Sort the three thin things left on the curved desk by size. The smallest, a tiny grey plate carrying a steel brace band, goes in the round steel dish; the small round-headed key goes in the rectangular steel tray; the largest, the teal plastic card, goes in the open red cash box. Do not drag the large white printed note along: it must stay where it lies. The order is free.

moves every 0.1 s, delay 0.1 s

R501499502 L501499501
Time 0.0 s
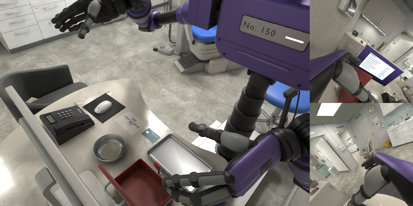C544 R401596474441540430423498563168t526481716i537682718m507683719r478684713l451681680e486637602 L522625330415532541541492591168t526518716i537318718m507317719r478316713l451319680e668699351

Ri499500500m500497500
Ri496500500m500466497r500482502l500496502
Ri493500499m501423474r501428488l503461511
Ri492500499m503406433r503397448l510407492
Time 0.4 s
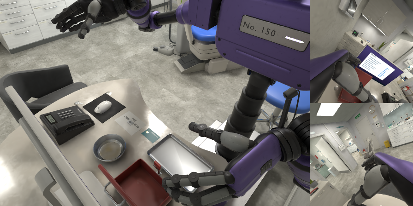C544 R401596474442540429422498563168t526482716i535682718m507674719r478680713l451680681e486637602 L522625330415532541541492591168t526518716i537318718m507317719r478316713l451319680e668699351

Ri494501499m503433425r504413407l513395443
Rm503472447r504461420l509433421
Rl502482438
Rm501499489l500501477
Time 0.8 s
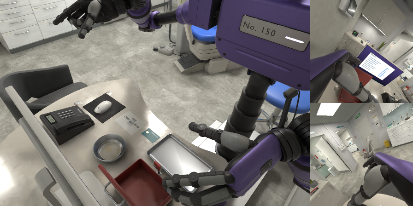C544 R401596474442540429422498563123t526481716i527683717m510577642r482569627l463566633e486637602 L522625330415532541541492591168t526518716i537318718m507317719r478316713l451319680e668699351

Rr500500497l502500494
R501501501t500504501i499488502l501501495
R500512502503496500500t500512501i500481502m500500498
R499525502506492499500i500483501r500501499l500502497
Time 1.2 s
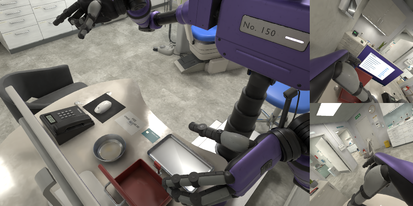C544 R401596473442541429422497562116t527484717i526675719m511576631r483570616l463567606e486637602 L522625330415532541541492591168t526518716i537318718m507317719r478316713l451319680e668699351

R498534503509490498500t500513500i500487500e517512509
R497537503511489498500t500512500i500487500e515504512
R498539503513489499500t500514500i500486500e513499513
R499541503514490501500t500514500i500487500e510495511
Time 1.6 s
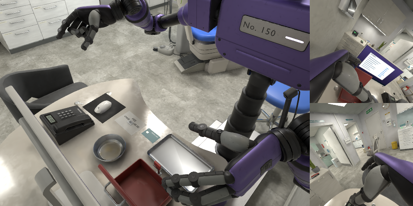C544 R400613474456554428412491547088t527501717i527654719m511576630r483571615l463568605e495645607 L522625330415532542541492591168t526518716i537318718m507317719r478316713l451319680e668699351

R499543503514492505500t500513500i500487500e511497510
R500545502513493508500t500512500i500487500e515503510
R501548502511492510500t500511500i500488500e523511509
R501549503509491512500t500511500i500488494e529516508
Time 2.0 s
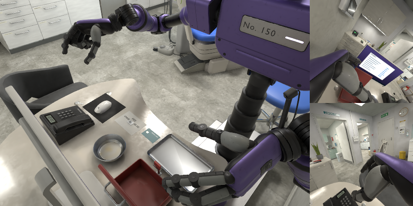C544 R400633474460565436408474531063t527517717i527637719m511576630r483571615l463569605e505647613 L522625330415532542541492591168t526518716i537318718m507317719r478316713l451319680e668699351

R501549504507490512500t500511500i500489488e531517508
R501549503506490512500t500510500i502488480e528514507
R499548503506489511500t500510495i502489485e521507506
R499546503506487508500t500510489i501496492e509497506
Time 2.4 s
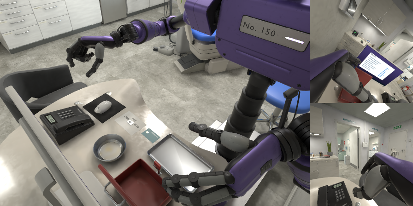C544 R399654475459566438412454510042t527531717i528620702m511576630r483571615l463569605e521652620 L522625330415532542541492591168t526518716i537318718m507317719r478316713l451319680e667699351

R497540503507486504500t501510484i501497498e490476510
R495534502508486499500t501509483i500497500
R494528500509487495500t501510492i500499500e456444508
R493523500510487493500t500504503i501495499m500500498r500500498l500500498e450441501
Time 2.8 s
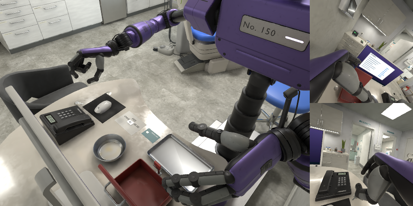C544 R398672474470572437415450484025t528545699i529616698m511576630r483571615l463569605e522641627 L522625330415532541541492591168t526518716i537318718m507317719r478316713l451319680e668699351

R494518500509489493500t499496504i500499500m500500501r500500501l501500500e450442495
R495512499508491494500t501500496i500499500m500500501r500500501e452445490
R496512499508492494500t501502493r500500501l500500501e454449485
R495510498508493495500t502505495e457457481
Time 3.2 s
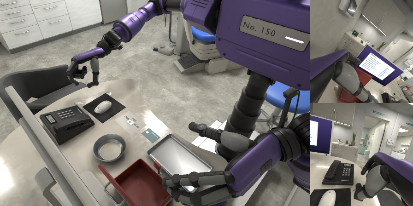C544 R396681474488581443415461464024t528545699i529615698m511576630r483570616l463568605e506617629 L522625330415532541541492591168t526518716i537318718m507317719r478316713l451319680e668699351

R495509498508494495500e459462478
R496509498508494495500t500502500l501500500e462468477
R495509497508494495500e464476475
R494510497508493495500e465482473
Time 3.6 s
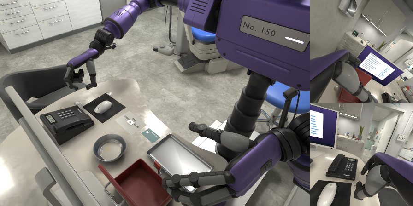C544 R395687473500587452417473451020t529549696i529615698m511576630r483570616l463569605e494601623 L522625330415532541541492591168t526518716i537318718m507317719r478316713l451319680e667699351

R493509497507493495500e465481471
R493511497508493495500e462477466
R492515496509492494500e456469458
R490518494509492494500e453463451
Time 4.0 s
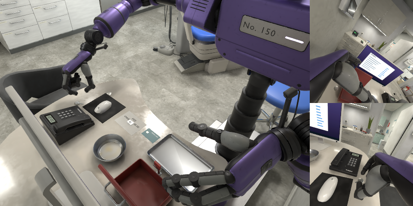C544 R393693471514592463423487438020t529549696i529615698m511576630r483570616l463568605e483596614 L522625330415532541541492591168t526518716i537318718m507317719r478316713l451319680e667699351

R490518493508493496500e456462447 Le500499499
R491516495506495499500e463468450
R494508499504498501500e476480466
R498502501
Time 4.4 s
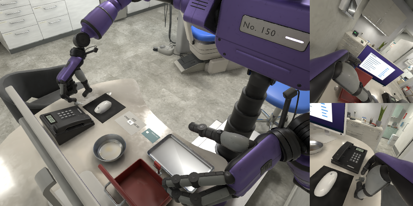C544 R389701469525594475430499428020t529549696i529615698m511576630r483570616l463568605e469584598 L522626330415532541541492591168t526518716i537318718m507317719r478316713l451319680e668699351

hold
hold
R502498501
hold
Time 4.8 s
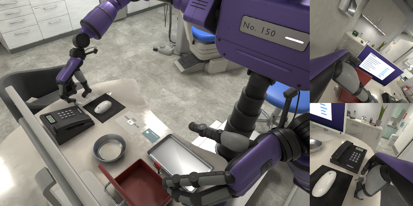C544 R389701469524594475430499429020t529549696i529615698m511576630r483570616l463568605e468582596 L522625330415532541541492591168t526518716i537318718m507317719r478316713l451319680e667699351

R503497503
R504496503
hold
hold
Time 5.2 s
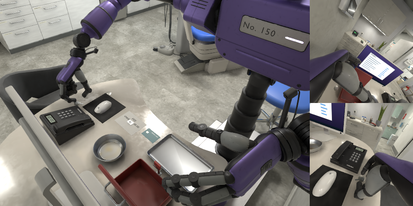C544 R389701469523594475429499429020t529549696i529615698m511576630r483570616l463568605e469583597 L522625330415532541541492591168t526518716i537318718m507317719r478316713l451319680e667699351

hold
R501498502t500504500i500496500
R500499502t500502499i500498499m500500499r500500499l500500499
R499500502t500502500i500497500m500501500r499500500
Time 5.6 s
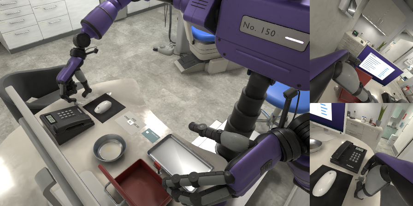C544 R389701469523594475430499429017t529551696i529613698m511576630r483570616l463568605e469583597 L522625330415532541541492591168t526518716i537318718m507317719r478316713l451319680e667699351

R499501501t500501499i500498499m500501500r500500499e486491479
R499501501t500501500i500498500r500500501e486489478
R498500501500500500500i500498499r500500499e486489478
R498501502500499500500i500499500r500500501l501500500e488491480
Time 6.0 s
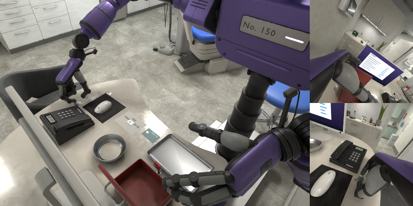C544 R388702469524594475430499429015t529553695i530611698m511576629r483570615l463569604e467581595 L522625330415532541541492591168t526518716i537318718m507317719r478316713l451319680e668699351

R498501502t500501500i500498500r500500499e488492480
R498502502t501504499i501496499m500500495r500501496l501501496e488493480
R498500501t500500501i500500501m499500501r500500501l500500501e488494480
R499501500t500499500i500501500r500500502l500500501
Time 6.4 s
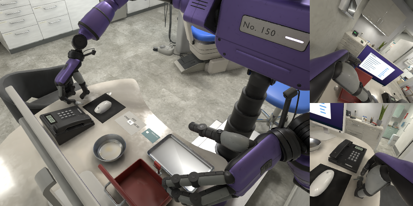C544 R386704469524594475431499428012t530555695i530609697m511576627r483571613l463569602e465580592 L522625330415532541541492591168t526518716i537318718m507317719r478316713l451319680e668699351

R500503500
R499503500t500499500m500500501
R499502501
R499501500
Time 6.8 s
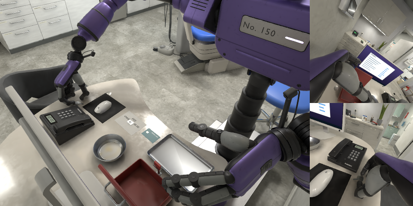C544 R385706468525594476431500428014t529553695i530611698m511576630r483570616l463569604e464579590 L522625330415532541541492591168t526518716i537318718m507317719r478316713l451319680e667699351

R500502500
R499502500
R499503500
R500505501i499500501
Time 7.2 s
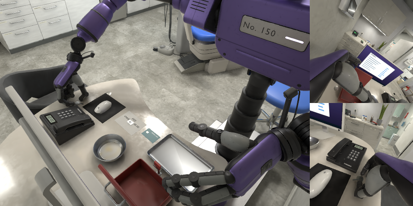C544 R384707467524594476431499428014t530553695i530610697m511576630r483570616l463569604e463580588 L522625330415532541541492591168t526518716i537318718m507317719r478316713l451319680e667699351

R503498502t499500501
Ri499502502
hold
Ri499502501
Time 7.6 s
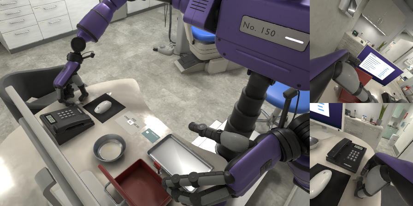C544 R384707467524594475430499428014t530553696i530610698m511576630r483570616l463569604e463579588 L522625330415532542541492591168t526518716i537318718m507317719r478316713l451319680e668699351

hold
hold
R503500503t500505500i501495500
R502501504
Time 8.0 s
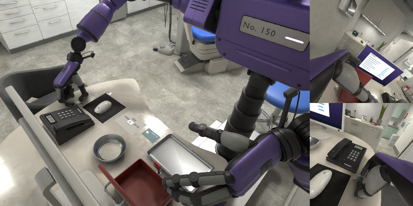C544 R384707467524594475430499428014t529553696i530611698m511576630r483570616l463569604e463579588 L522625330415532541541492591168t526518716i537318718m507317719r478316713l451319680e667699351

hold
Rt500502500i500495500
hold
R503500502t499501500i500496500
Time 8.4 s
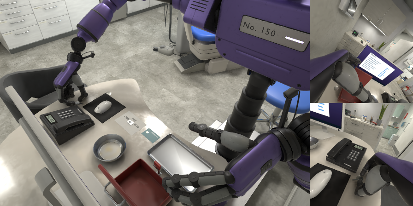C544 R384707467524594475430499428006t530558695i531605698m511576630r483570616l463569604e463580589 L522625330415532541541492591168t526518716i537318718m507317719r478316713l451319680e667699351

Rt499502500i500496500
Rt499503500
Rt500503501i500496501
Rt500504501i500496501
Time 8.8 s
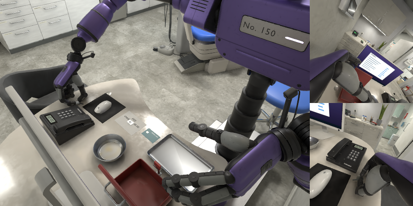C544 R384707467524594475430499428002t529561695i531601698m511576630r483570616l463569604e463580589 L522625330415532541541492591168t526518716i537318718m507317719r478316713l451319680e667699351

Rt500499500i499500500
Rt500502498i500498498m500501498r500500498l501500498
Rt501505497i501495496m500499494r500500495l501501495
Rt500506498i501494497m500499494r500500495
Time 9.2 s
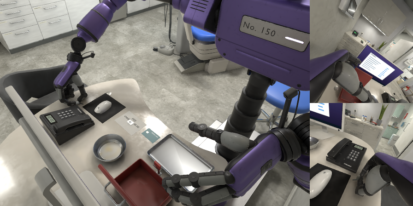C544 R384707467524594475430499428001t530561695i531600698m511576629r483570615l463569603e463580589 L522625330415532541541492591168t526518716i537318718m507317719r478316713l451319680e667699351

Rm500500494r500500495l501501496
Rt500507498i501493497m500500494r500501495l501501496
Rm500500494r500501495l501501496
Rm500500495r500501495l500501496
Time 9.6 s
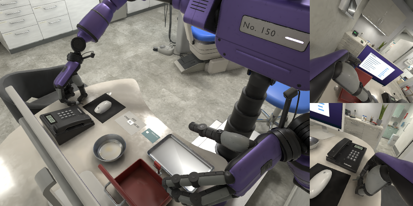C544 R384707467524594475430499428000t530561695i531600697m511576620r483571608l463570597e463580588 L522625330415532541541492591168t526518716i537318718m507317719r478316713l451319680e667699351

Rm500500495r499501495l500501496
R503497503m500500495r499501495l500501496
R504490502500500501500m500501495r499501495l500501496
R509481499499501501500
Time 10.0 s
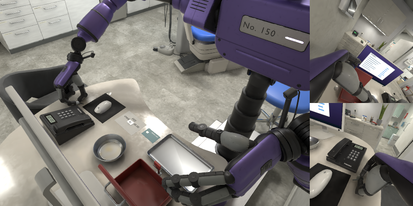C544 R384707468524594476430499428000t529561695i531600698m511576613r483571602l462572592e463580589 L522625330415532541541492591168t526518716i537318718m507317719r478316713l451319680e667699351

R517473495498502502500m500502498r500502498l500501498e505500508
R523473493498501503500m500502498r500503498e508507513
R526481492497501503500e507506510
R527486491496502503500
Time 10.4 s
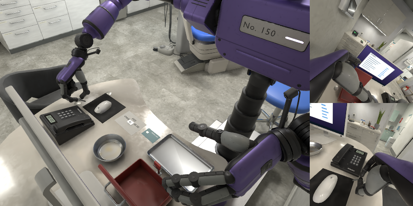C544 R390698465519594472429494430002t529561696i531600697m511578610r483573599l462573590e469582598 L522625330415532542541492591168t526518716i537318718m507317719r478316713l451319680e668699351

R529489491496502503500
R529490491496501503500
R528494491496501502500
R528496490495501502500
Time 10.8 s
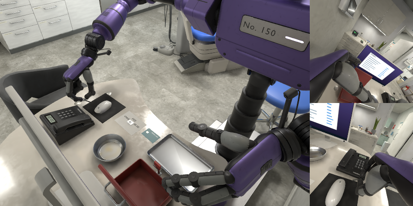C544 R400693459510593466426484435002t529561696i531600697m511579610r483574598l462573589e476590607 L522625330415532542541492591168t526518716i537318718m507317719r478316713l451319680e668699351

R528497490495501502500
R528496491495501502500
R528497490495501502500e495495495
R528498489495501502500e494499494
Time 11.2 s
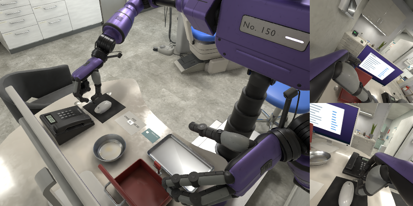C544 R410692454504591459424476439002t529561696i531600697m511579610r483574598l462573589e483600613 L522625330415532542541492591168t526518716i537318718m507317719r478316713l451319680e668699351

R527498489495500501500e494504493
R529498488494500501500e497510495
R537498482493501502500e499519494
R546500477492502501500e501530492
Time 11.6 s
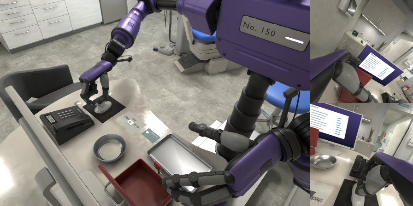C544 R420691448500589454424470443002t529561696i531600697m511579610r483574598l462573589e488610616 L522625330415532541541492591168t526518716i537318718m507317719r478316713l451319680e667699351

R548499473493501500500e502540489
R547500471494500498500e500543484
R546499469495499496500
R545500470496498495500
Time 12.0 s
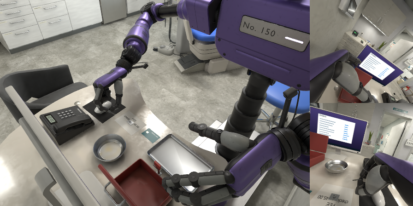C544 R439692436498584447422465448002t529561696i531600697m511579610r483574598l462573589e492626614 L522625330415532541541492591168t526518716i537318718m507317719r478316713l451319680e667699351

R545500470497498495500
R545500469497498495500
R544500468497497496500e499544466
R544500467498497496500e497541463
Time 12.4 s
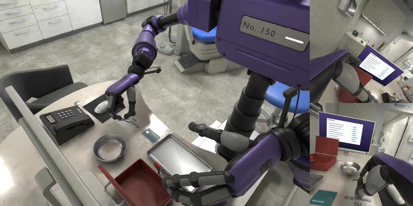C544 R459692422503583444420469450002t529561696i531600697m511579610r483574598l462573589e494646605 L522625330415532541541492591168t526518716i537318718m507317719r478316713l451319680e667699351

R543500467500497495500e497542457
R543500467501497495500e497541452
R542501466502497495500e496539448
R542501465502497496500e497538444
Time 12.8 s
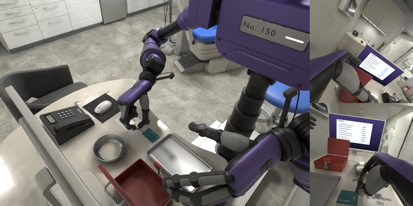C544 R478693408509583445419474448002t529561696i531600697m511579610r483574598l462573589e496665589 L522625330415532541541492591168t526518716i537318718m507317719r478316713l451319680e667699351

R542501465502497497500
R542501465503497497500
R542502465503498498500
R541503465502498498500e510527440
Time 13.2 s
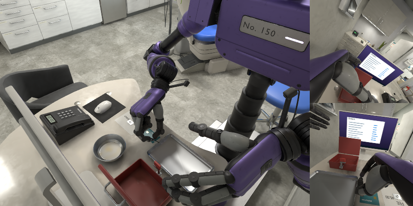C544 R499694391514585449419480445002t529561696i531600697m511579610r483574598l462573589e498682565 L522625330415532541541492591168t526518716i537318718m507317719r478316713l451319680e667699351

R538505468e512522449
R532506473500499499500e513517458
R524508480e512512471
R516508487e509507483
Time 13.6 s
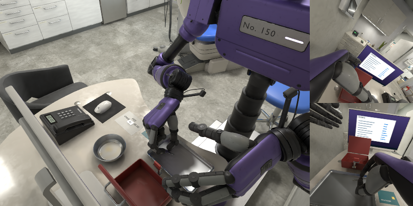C544 R514697377515586451418482445002t529561696i531600697m511579610r483574598l462573589e506693543 L522625330415532541541492591168t526518716i537318718m507317719r478316713l451319680e667699351

R508505494e503502493
hold
hold
Rt502507497i501495498r499501499
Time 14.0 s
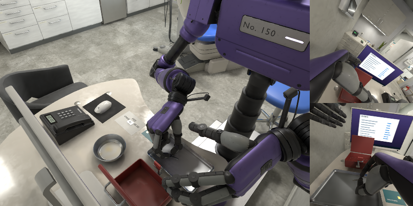C544 R517699375515586451419483444002t529561696i531600697m511579610r483574598l462573589e509696539 L522625330415532541541492591168t526518716i537318718m507317719r478316713l451319680e667699351

Rt502504498i501497499
Rt501503499i500498500m500500501r499501501l501500501
R500500501m500500503r500500502l501499502
R500501501t500503499i500497499m500499503
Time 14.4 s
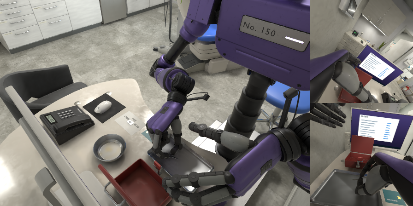C544 R517699375516585450419483444002t530562695i531601698m511579610r482575599l461573590e509695539 L522625330415532541541492591168t526518716i537318718m507317719r478316713l451319680e668699351

Ri501496498m500499503r500499502
hold
hold
R502505504
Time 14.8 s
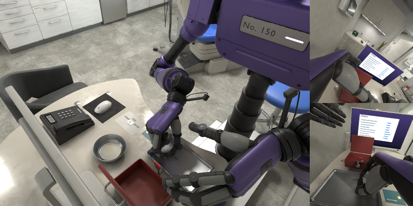C544 R517699375516585450419483444001t530562695i531601698m511577613r483574601l462572591e509695540 L522625330415532541541492591168t526518716i537318718m507317719r478316713l451319680e668699351

R504511507500501500500
R503513506t500504499l501500501
R502510503t500503499l501500500
R501506501t500501500i500499500
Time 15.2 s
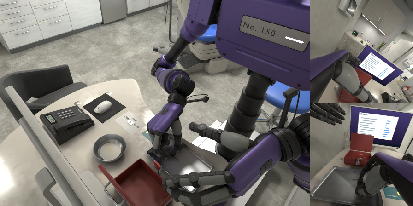C544 R518703377516585450418483445001t530562695i531601698m511577613r482574601l462572592e511696543 L522625330415532541541492591168t526518716i537318718m507317719r478316713l451319680e668699351

Rt500499500i500501500l500500499
Rt500497500i500502500
Rt500496500i499504500
Rt500498500i499504500m500498505r500499503l500499503
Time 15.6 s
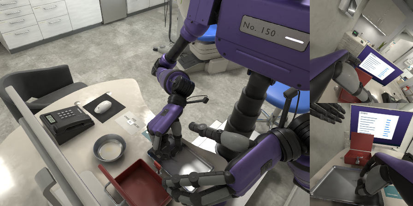C544 R518705377516585450418483445003t530560695i531602698m511578614r482574601l461572591e512696544 L522625330415532541541492591168t526518716i537318718m507317719r478316713l451319680e668699351

Rm500499510r500500506
Rm500502508r500499507l502496506
Rm499501507r500499504l502497506
Rr500500503l501499504
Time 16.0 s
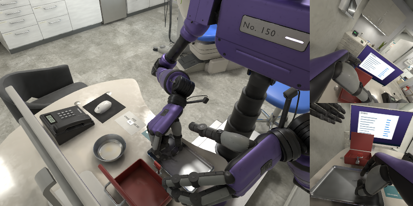C544 R518705377516585450418483445006t530559695i530606699m511577622r483573606l461570595e512696544 L522625330415532541541492591168t526518716i537318718m507317719r478316713l451319680e668699351

Rm500500504r500500504l501500503
Rm500500504l501500503
Rr500500504l501500503
R501497501m500500503r500499503l500500503
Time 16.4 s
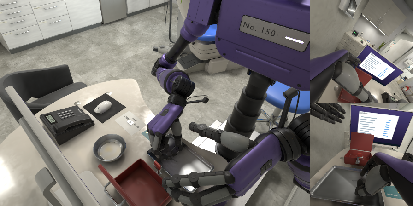C544 R518705377516585450418483445006t530559695i530606699m511577627r483572612l463568601e512696544 L522625330415532541541492591168t526518716i537318718m507317719r478316713l451319680e668699351

R499486501499500500500m500500502l500500503
R496474502498499500500r500499502e486493492
R486469507495500500500r500499502l501500501e482488506
R474471514490501501500t500496500i500503499r500499501e485485527
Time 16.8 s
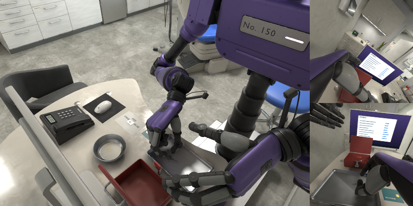C544 R516697377516584448419481445006t530559695i530606699m511576629r483571615l462568604e510695544 L522625330415532541541492591168t526518716i537318718m507317719r478316713l451319680e668699351

R465482521486502501500t499492500i499507499
R460494527484503502500
R460503532486503504500t500496500
R462507536490504505500e513481557
